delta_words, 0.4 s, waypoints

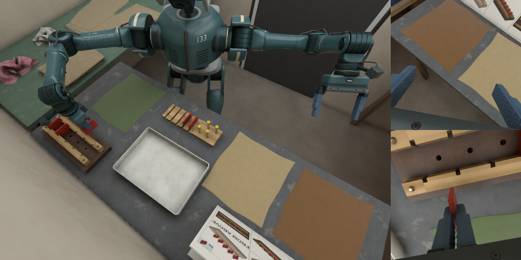R -481 672 408, 1 100 1, -82 0 58, 5. L 427 526 346, -8 74 -67, -99 0 12, 110. Base. Camera 1576, -3 87 49, 100 4 0

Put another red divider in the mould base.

R left 84 down 1 near 18 tipaway 0 close 5 L right 0
